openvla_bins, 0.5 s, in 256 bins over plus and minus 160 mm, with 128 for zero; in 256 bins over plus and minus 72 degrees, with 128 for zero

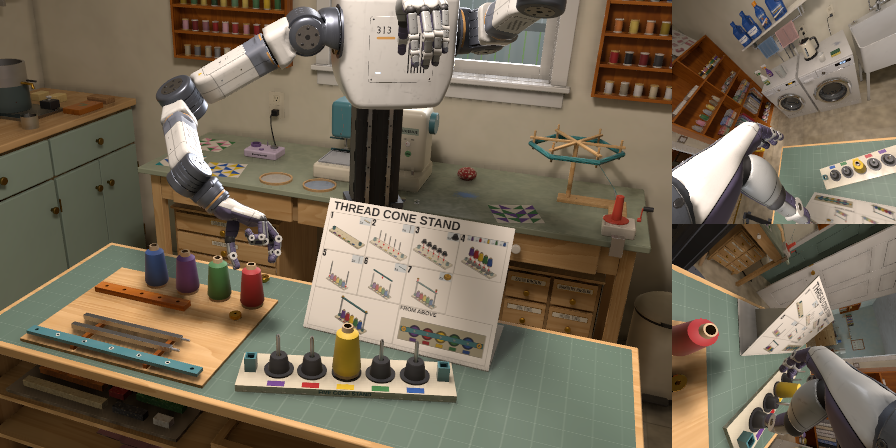R -174 76 1440, 18 98 -5, 93 -16 32, 62, tips 15 8 125, 24 85 126, 6 85 125, -10 40 66, -21 39 60. L 130 -298 1194, -2 92 40, -16 -40 90, 96, tips 15 12 123, 21 -106 124, 4 -106 125, -13 -107 122, -28 -104 102. Base. Camera 840, 2 -92 -40

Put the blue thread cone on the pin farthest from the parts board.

54 106 182 140 135 135 164 128 128 128 128 128 128 128 128 128 128 128 128 128 128 128 128 128 128 128 128 128 255 128 128 128 128 128 128 128 128 128 128 128 128 128 128 128 128 128 128
